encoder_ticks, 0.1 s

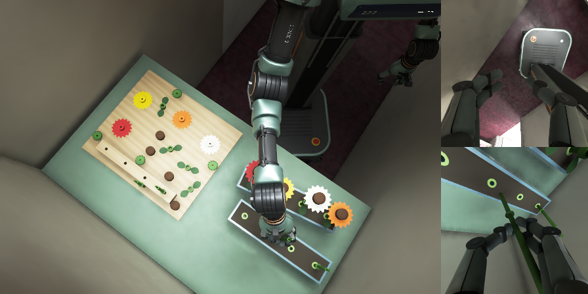R joints 28 12 76 26 -78 -90, 658 -267 198, 44 24 -86, -1 96 27, 0, tips 0 -10 145, 12 9 147, -12 3 145. L joints -59 3 114 0 -55 93, 55 254 -12, 0 3 -100, 1 -100 -3, 39, tips 0 29 145, 12 -28 147, -12 -28 147. Torso joints 907. Base. Camera 628 -448 1168, -25 1 -97, 2 100 1
2362,2181,2911,2349,1161,1028,0,0,-10,145,12,9,147,-12,3,145,1380,2077,3343,2044,1423,3106,39,0,29,145,12,-28,147,-12,-28,147,907,0,0,2048

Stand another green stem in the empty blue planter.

2391,2167,2863,2356,1165,972,0,0,-5,144,12,2,145,-12,3,145,1380,2077,3343,2044,1423,3106,40,0,29,146,12,-28,147,-12,-28,147,908,0,0,2048
